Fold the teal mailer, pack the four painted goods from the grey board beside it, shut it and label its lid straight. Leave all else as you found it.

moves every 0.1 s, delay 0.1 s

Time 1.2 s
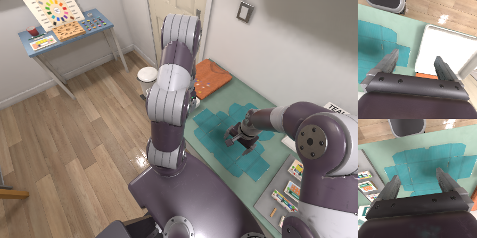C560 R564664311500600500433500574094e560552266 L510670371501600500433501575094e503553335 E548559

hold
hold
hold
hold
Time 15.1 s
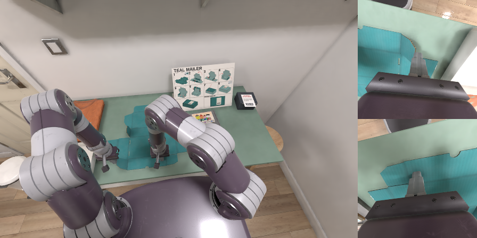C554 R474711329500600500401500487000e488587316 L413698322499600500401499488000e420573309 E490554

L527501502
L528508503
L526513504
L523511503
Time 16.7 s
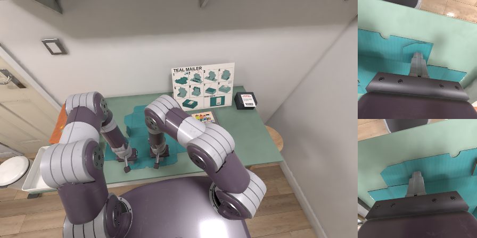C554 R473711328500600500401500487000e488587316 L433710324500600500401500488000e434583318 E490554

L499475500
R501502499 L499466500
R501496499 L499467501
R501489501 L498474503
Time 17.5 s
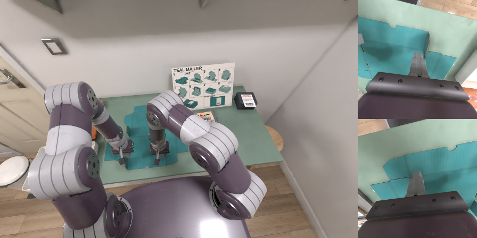C554 R474706333500600500401500487000e491582317 L432694329500600500401500488000e435569312 E490554

R514497547 L495515542
R520498546 L494511544
R524499544 L494508544
R526500544 L495506544
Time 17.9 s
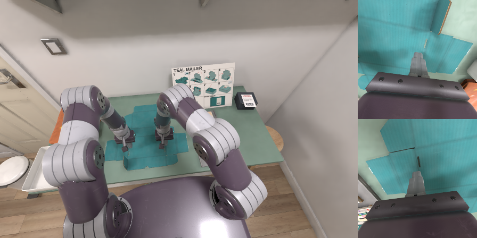C554 R480704352500600499401500487000e499585326 L429700346500600499401500488000e434579319 E490554

R527500543 L495505543
R526500542 L495505540
R521503535 L496509529501500501500
R516506526 L498513518
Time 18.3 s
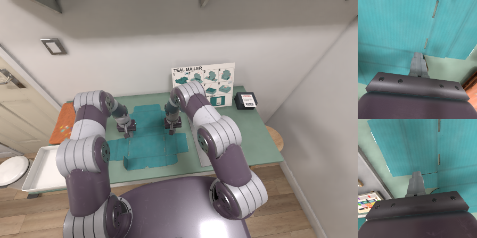C554 R491704371500600499401500487000e509590335 L427703365501600499401500488000e434590325 E490554

R510511514501501500500 L499513508
R504516505 L500512501
R501513500 L500509499
R500507499 L500506498
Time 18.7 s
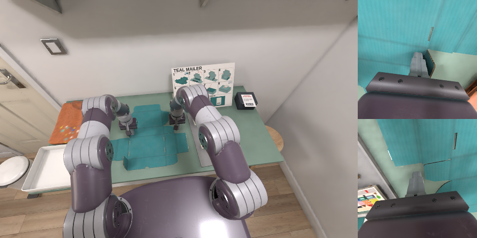C554 R496709379500600500401499488000e512597339 L426708370500600500401500488000e434597327 E490554

R500505499 L500503499
R500504499 L501503499
R500503499 L501503499
R500504499 L501504499
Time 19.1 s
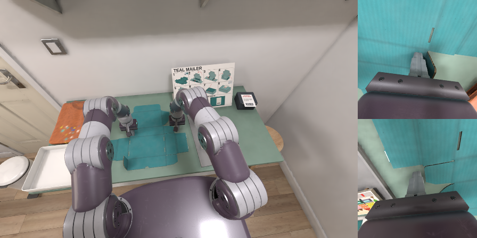C554 R496712379500600500401500488000e512599340 L426710371500600500401500488000e433599328 E490554

hold
hold
R500501499
R499499499
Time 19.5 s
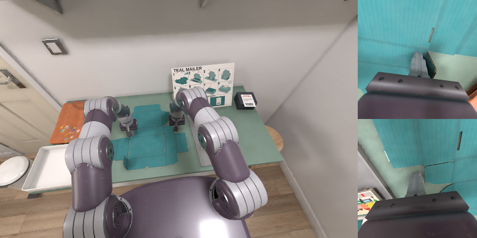C554 R495712380500600500401500488000e512600340 L426710371499600500401500488000e433599328 E490554

R497499499
R495499499
R494499499
R495499499
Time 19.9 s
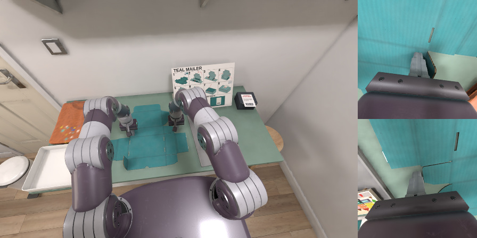C554 R494712379500600500401500488000e511600340 L426710371500600500401500488000e433599328 E490554

R497497499
R498495499
R498492499
R497489499
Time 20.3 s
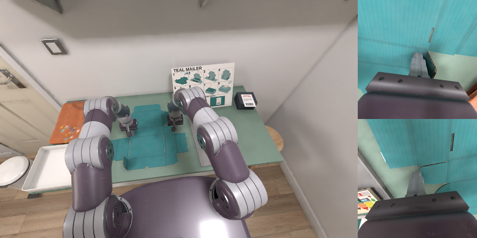C554 R493710379500600500401500488000e510599339 L426710371499600500401499488000e433599328 E490554

R496487499
R493484499
R490483498
R487483498
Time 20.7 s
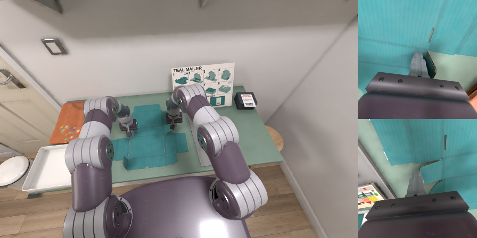C554 R491704379500600500401500488000e509594338 L426710371499600500401499488000e433599328 E490554

R484485498
R481488497
R478493497
R476498497
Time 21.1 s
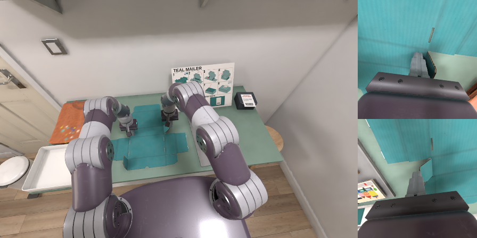C554 R484697378500600500401500488000e507590336 L426710371499600500401499488000e433599328 E490554

R475504497
R475511496
R476513497
R479512497
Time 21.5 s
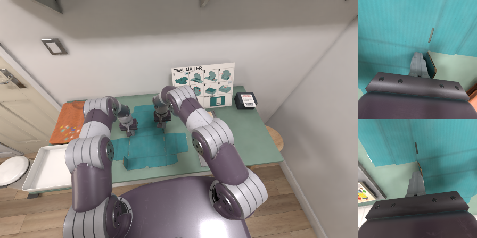C554 R474699377500600500401500488000e501593334 L426710371500600500401500488000e434599328 E490554

R483516497
R488518498
R493516499
R498513500500500500500
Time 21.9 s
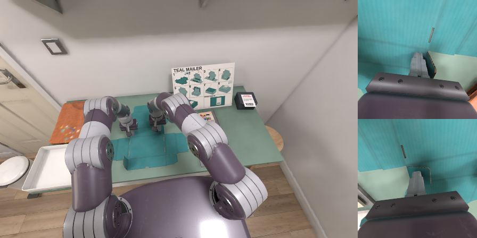C554 R467706376500600500401500488000e497601333 L426710371500600500401500488000e434599328 E490554

R500509500
R501506499
R500503500
R501503500
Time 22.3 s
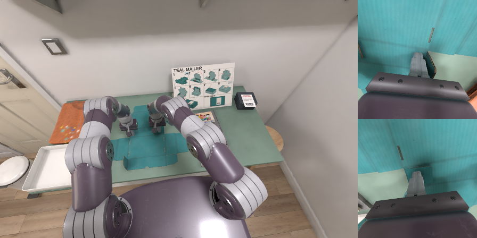C554 R467710376500600500401500488000e496606333 L426710371500600500401500488000e434599328 E490554

hold
hold
R501494499
R502484499
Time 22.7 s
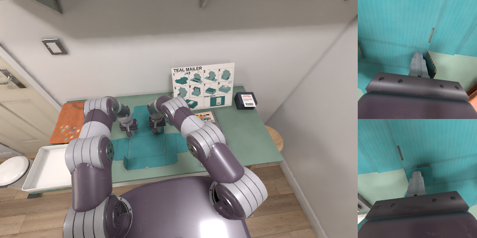C554 R467710376500600500401500488000e496606334 L426710371500600500401500488000e434599328 E490554

R502469499
R503461498 L501503499
R504467495 L501497499
R506480490 L501490498
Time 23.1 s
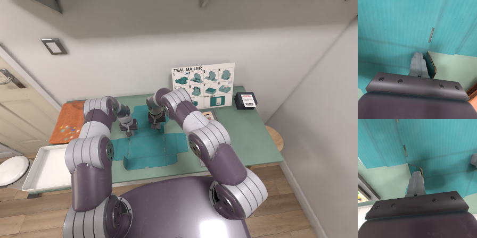C554 R468697375500600500401500488000e497595332 L426710371500600500401500488000e434599328 E490554

R511497478 L503484490
R516510466 L506483478
R522514459 L508486465
R528514457 L510490455
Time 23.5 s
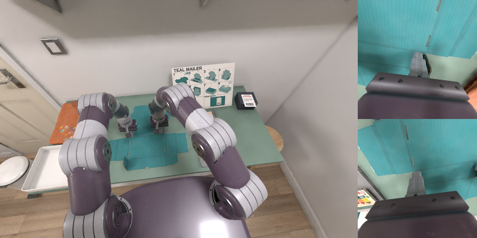C554 R473697364500600500401500488000e499586328 L428704364500600500401500488000e434592325 E490554

R533511458 L510494450
R536507460 L509497448
R537505461 L508499448
R537505462 L508499449499500499500
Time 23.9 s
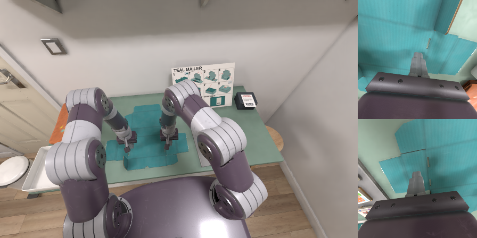C554 R488702346500600500401500488000e502580325 L431702342499600501401499488000e435581319 E490554

R534506465 L507500456
R529507470 L505504466
R518513481 L503512480
R508519492 L501517492
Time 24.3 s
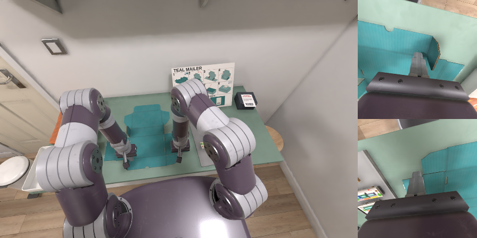C554 R501705333500600500401500488000e506578324 L433704326500600500401500488000e435578316 E490554

R503516497 L500514498
R500509499 L500508500
R500505498 L501504499
R501503499 L501503498
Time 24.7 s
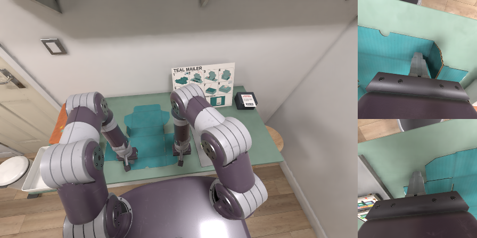C554 R502711331500600500401500488000e506584325 L433710325500600500401500488000e435583317 E490554

R501503500 L501503499
R500503500 L500502500
L500501500
hold
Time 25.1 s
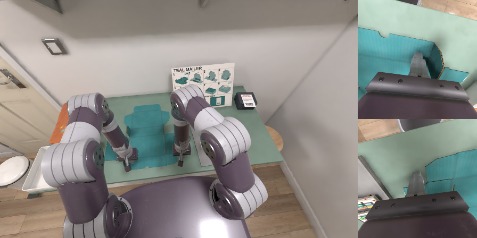C554 R502712332500600500401500488000e506585326 L433711325500600500401500488000e434585318 E490554

hold
R499501499
R498499499
R495499499
R494499499
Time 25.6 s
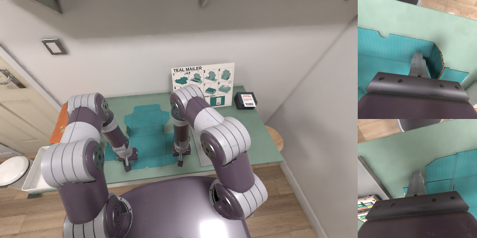C554 R501712331500600500401500488000e505585326 L433711325500600500401500488000e434584318 E490554

R495499499e498501494 Le500502502
R495499499e500501494 Le500502503
R496497499
R498495499
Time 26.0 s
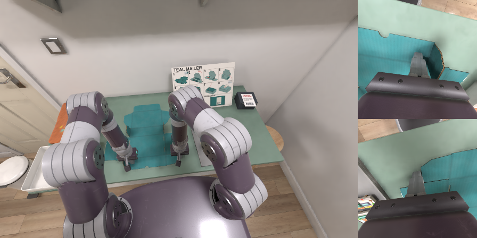C554 R499711331500600500401500488000e504584324 L433710325500600500401500488000e434583318 E490554

R498493499
R498491499e499491499
R496488500e499489498
R494485500 Le502502499
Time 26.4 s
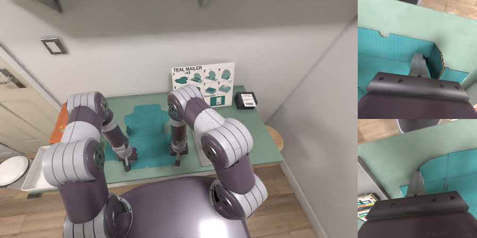C554 R498709331500600500401500488000e504582323 L433711325500600500401500488000e434584319 E490554

R491483499
R489482498
R487484498
R485487497
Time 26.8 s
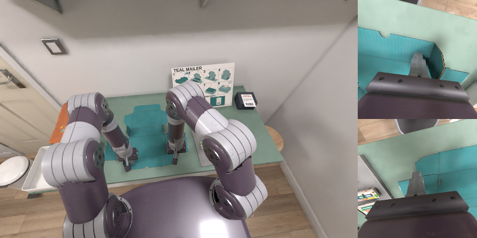C554 R495702330500600500401500488000e503576319 L433711325500600500401500488000e434584318 E490554

R482490497
R479494498
R477499497
R476504496
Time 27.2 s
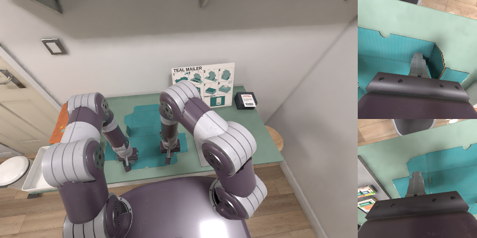C554 R487698330500600500401500488000e499573315 L433711325500600500401500488000e434584318 E490554

R477508497
R479512497
R483516497
R488518498
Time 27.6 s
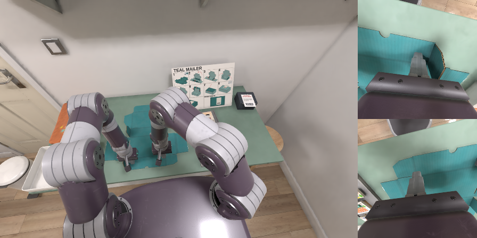C554 R476701328501600500401501488000e493578313 L433711325500600500401500488000e434584318 E490554

R493516499
R497512499
R500509499
R501505499
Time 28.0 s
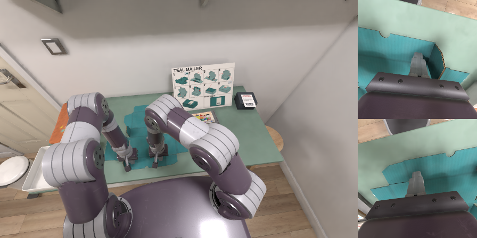C554 R473708328500600500401500488000e489585314 L433711325500600500401500488000e434584318 E490554

R501503499
R500502500
R500501500
hold
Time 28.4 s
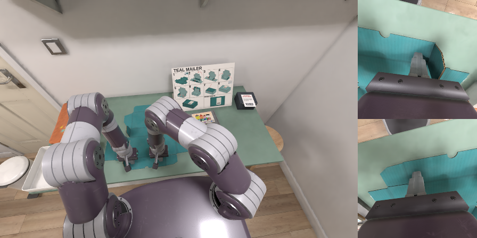C554 R472711328500600500401500488000e488587314 L433711325500600500401500488000e434584318 E490554

hold
R501492499
R504485500
R515485501
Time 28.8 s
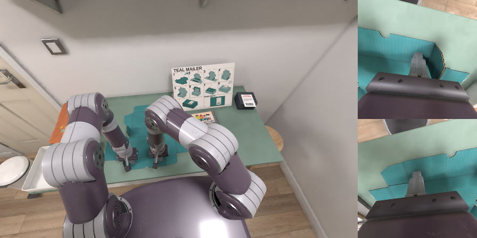C554 R473708328500600500401500488000e489586314 L433711325500600500401500488000e434584318 E490554

R527489502
R540494504
R548497505
R547499505
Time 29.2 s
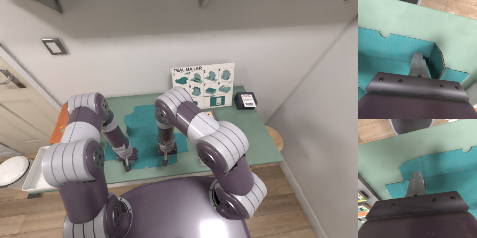C554 R486704330500600500401500488000e496580317 L433711325500600500401500488000e434584318 E490554

R540502504e527501511 L501502499e499502505
R525511502e518510506 Le500502506
R511517501
R504514500
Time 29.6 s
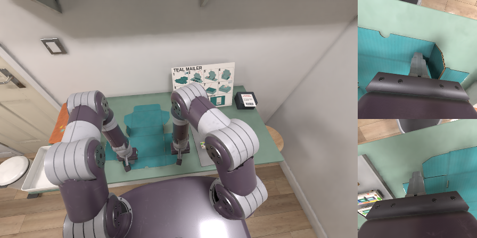C554 R500707331500600500401500488000e506580321 L433710325500600500401500488000e434583319 E490554

R501508499
R500506499
R501505499
R501504500
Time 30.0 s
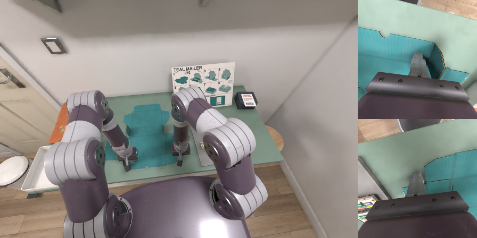C554 R501711331500600500401500488000e506584323 L433710325500600500401500488000e434583319 E490554

hold
R501504500
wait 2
R500501500
R499499500
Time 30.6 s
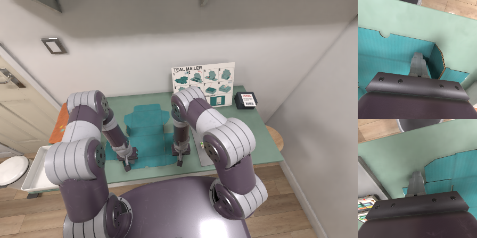C554 R501711331500600500401500488000e506585324 L433710325500600500401500488000e434583320 E490554

R496499499e500500495 Le500502502
R495499499500501500500e499501493 Le500503503
R495499498e499501494 Le500503503
R495499499e498501496 Le500503503
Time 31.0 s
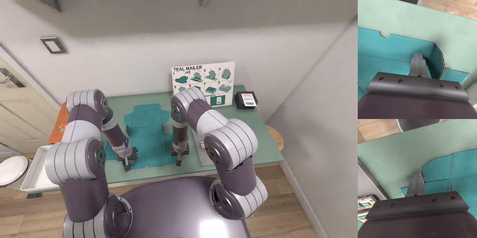C554 R499710331500600500401500489000e506584322 L433709325500600500401500488000e434582320 E490554

R496498499
R497496499
R498494499
R497491500
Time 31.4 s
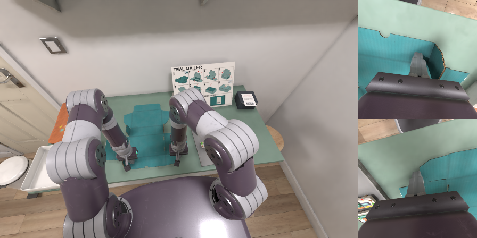C554 R498709330500600500401500489000e505584320 L433709325500600500401500488000e434583320 E490554

R495488500
R493485499
R491483499
R488483499
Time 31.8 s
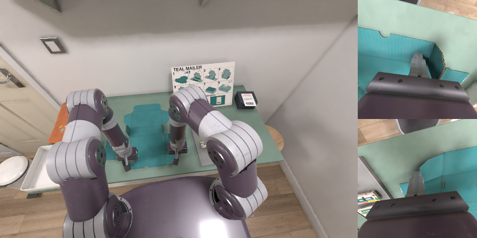C554 R496703330501600500401501489000e505579318 L433709325500600500401500488000e434583320 E490554

R484485499
R481487498
R478491498
R475496498
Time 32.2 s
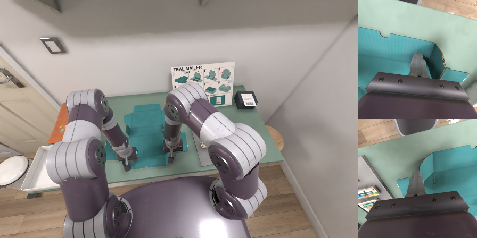C554 R490696330501600499401501489000e504573314 L433709325500600500401500488000e434583321 E490554

R473503498
R473508497
R476508497
R479511497
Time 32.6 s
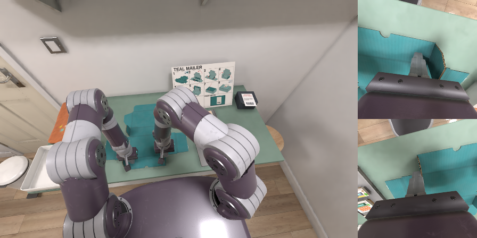C554 R480697329501600500401501489000e498574311 L434709325500600500401500488000e434582320 E490554

R483516497
R488519498
R493517498
R497513499
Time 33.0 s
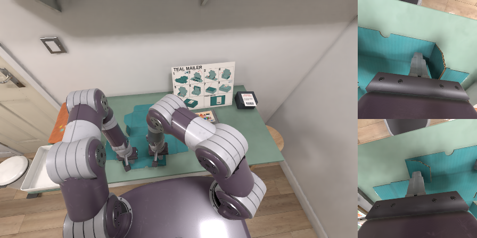C554 R473705328501600500401501489000e492582311 L434709325500600500401500488000e434582320 E490554

R500508499
R501505499
R501504499
R501503500
